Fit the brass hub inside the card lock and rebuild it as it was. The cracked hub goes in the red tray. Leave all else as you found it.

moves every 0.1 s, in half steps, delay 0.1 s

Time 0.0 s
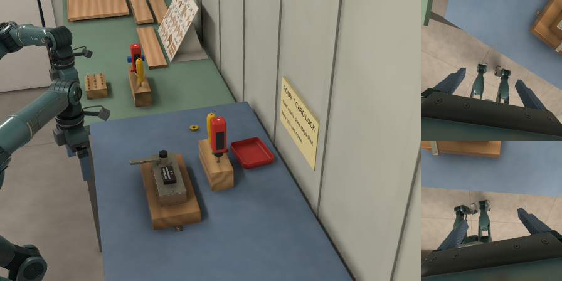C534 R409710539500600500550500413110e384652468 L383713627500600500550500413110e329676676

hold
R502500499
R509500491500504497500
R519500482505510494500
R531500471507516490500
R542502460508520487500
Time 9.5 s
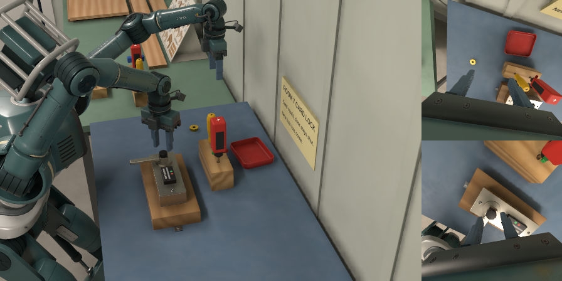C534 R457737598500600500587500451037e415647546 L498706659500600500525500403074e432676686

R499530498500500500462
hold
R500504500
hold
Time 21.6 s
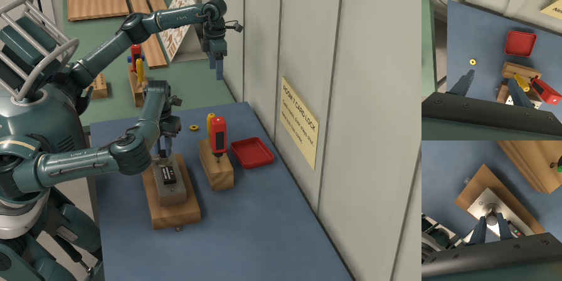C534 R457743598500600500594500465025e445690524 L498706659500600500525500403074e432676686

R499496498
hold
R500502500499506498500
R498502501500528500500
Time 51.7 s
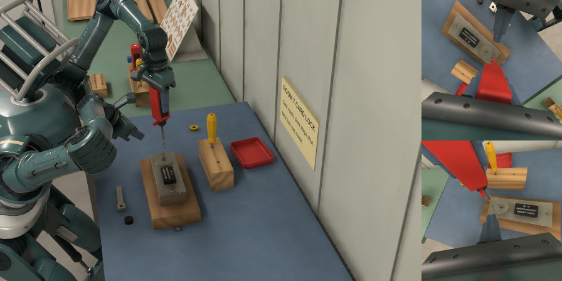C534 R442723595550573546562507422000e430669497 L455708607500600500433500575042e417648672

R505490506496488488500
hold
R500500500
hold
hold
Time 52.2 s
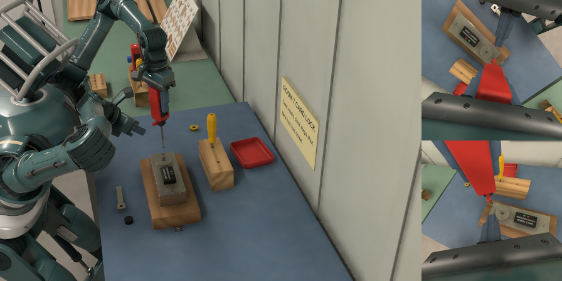C534 R443721596552570548568500427000e429668497 L455708607500600500432500573042e417649673

R500500500
R501500502
R514500509
R526498519
R530498521
R526500519
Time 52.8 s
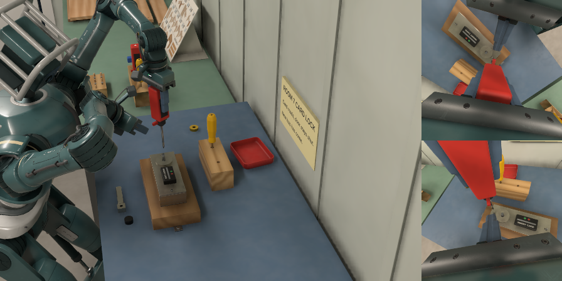C534 R446720598552570548568500427000e430668499 L455708607500600500432500574042e417649673

R518500514
R514500512
R511498512
R511498512
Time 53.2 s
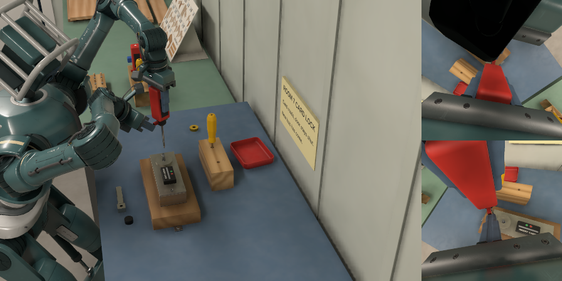C534 R450720602552570548568500427000e432669502 L455708608500600500432500573042e417649673

hold
R500500500
R486500488
R474500474
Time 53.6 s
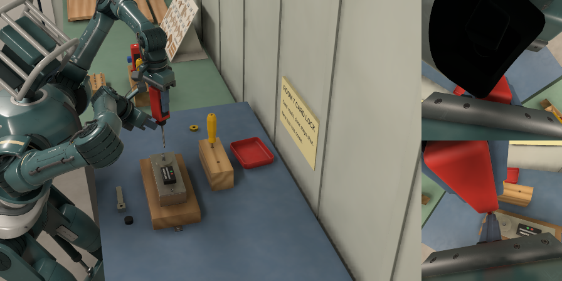C534 R451720603552570548568500427000e433669503 L455708608501600500432500573042e417649673

R467500467
R469500471
R480500482
hold
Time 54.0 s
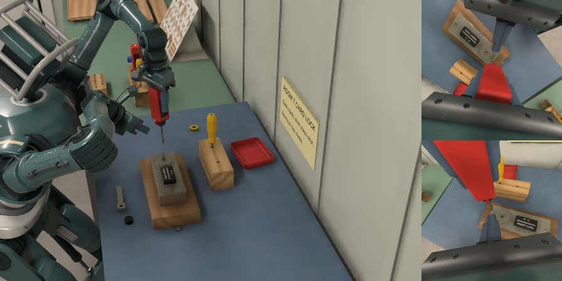C534 R445720597552570548568500427000e430669498 L455708607500600500432500574042e418649673

R500500500
hold
hold
L496508498
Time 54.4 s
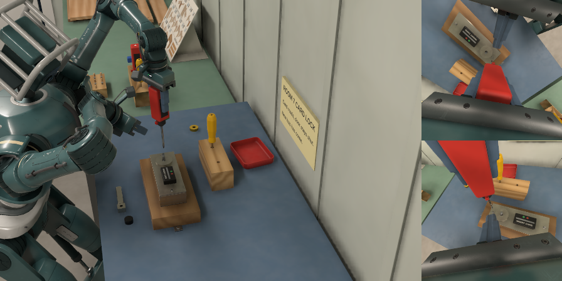C534 R444720596552570548568500427000e429669497 L455708607500600500432500574042e418649673

L493518497502500499500
L494522499
L496518501
L497514500
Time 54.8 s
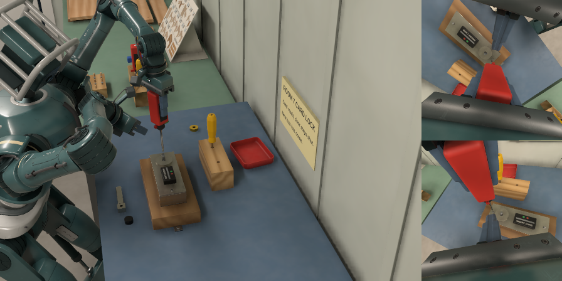C534 R444720596552570548568500427000e429669497 L454712607500600501432500574042e418649673

L499512498
L500512500
L500516500
L500518500
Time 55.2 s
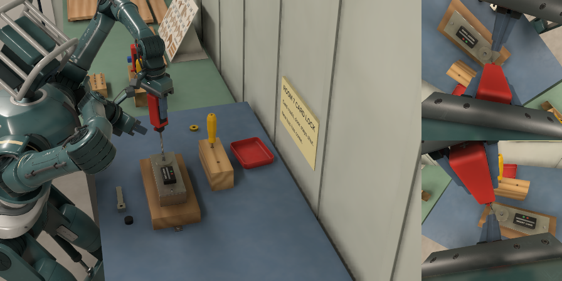C534 R444720596552570548568500427000e430669497 L453713607501600501432500574042e418649673

hold
L501518502500500503500
hold
hold
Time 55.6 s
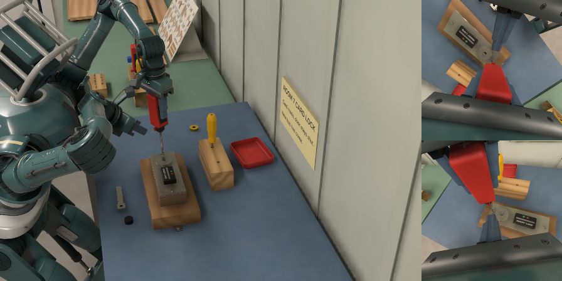C534 R444720596552570548568500427000e430669497 L453713607501600501432500573042e418649673

hold
hold
R506504478504512512522
R512510455508524524500
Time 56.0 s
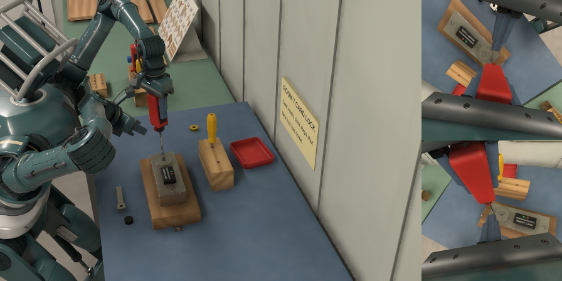C534 R444720596552570548568500427000e430669497 L453713607500600501432500573042e419650673

R516516430511538536500e474522437 L500516500
R520520414514548544500e465528427
R523520405514554547500e459534426
R522520400512558548500e458536432 L500514500
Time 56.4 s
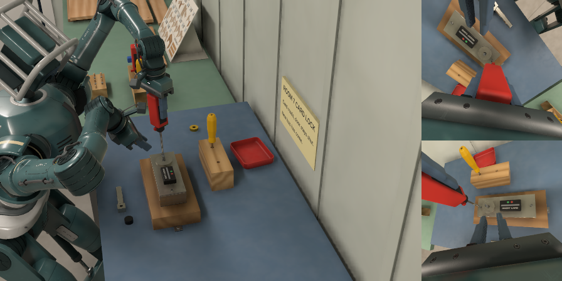C534 R448724580544580541539523411022e425674485 L453713607501600501432500573042e418650673

R522520400508560546500e457528440
R522520400507562544500
R520520402505564541500 L501512502
R521520399501566539500
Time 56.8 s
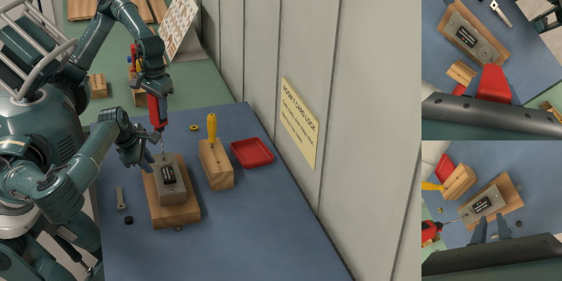C534 R452728558531590529487535407022e415681471 L453713607501600501432500573042e418649673

R522520400498568536500
R522520400497568534500e470508479 L500510500
R522520400493568532500
R520518402492570530500
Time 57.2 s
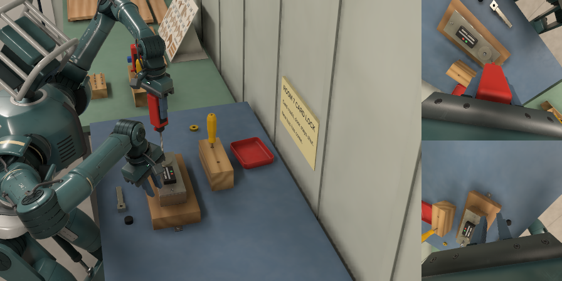C534 R456732537517597516435524427022e408685465 L454713607500600501432500573042e418650673

R520516404489568525500
R519516410488562521500 L500508500
R516512430489550515500
R511508450491536511500
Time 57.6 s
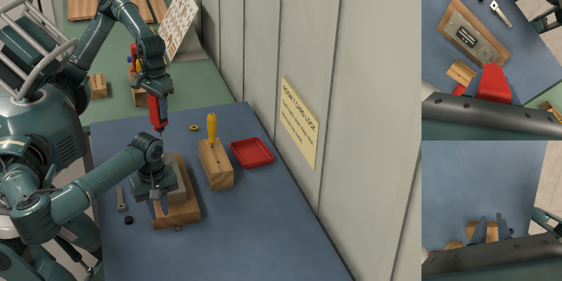C534 R460736519505600505408507461022e405687462 L454713607500600501432500573042e418650673

R506504474495518506500
hold
hold
hold
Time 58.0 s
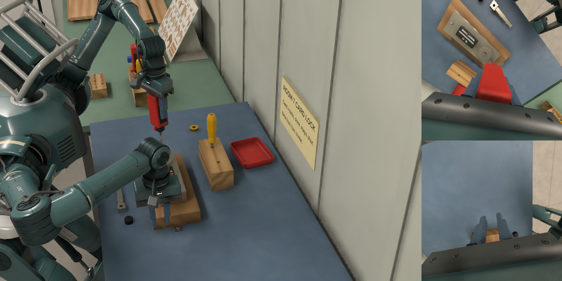C534 R461737512500600501403500477022e405687462 L454713607500600501432500573042e418650673

hold
hold
L501508502
L502508503
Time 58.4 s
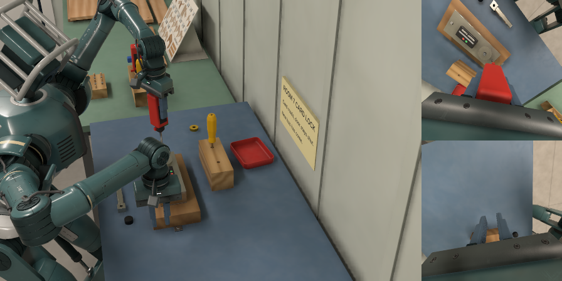C534 R461737512500600501403500477022e405687462 L454713607500600501432500573042e418650673

hold
L500508503
L497508502
L496508501
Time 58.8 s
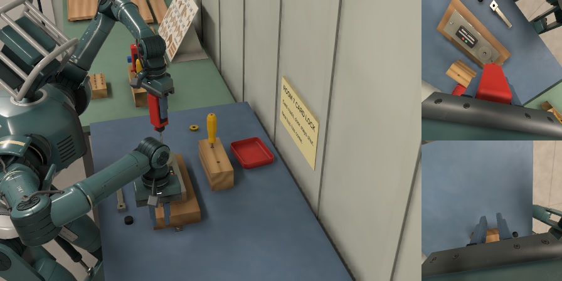C534 R461737512500600501403500477022e405687462 L454713607500600500432500573042e418650673

L497508500
L498508497
L499508496
L501508494
